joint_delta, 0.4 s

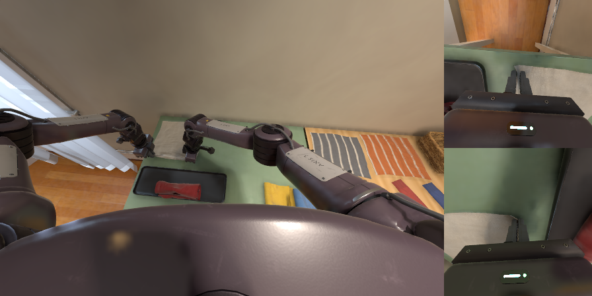R joints 61 -15 -97 41 -58 -13 57, 462 161 795, 3 19 -98, -100 10 -1, 2. L joints 81 49 -126 74 -46 5 23, 486 380 793, 1 -1 -100, 99 -10 1, 7. Torso joints 814. Base. Head 0 60. Camera 121 3 1508, 49 0 -87, 0 -100 0

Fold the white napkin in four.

R500495499484502506492498 L496492501487500506499493 B500500500 E500499
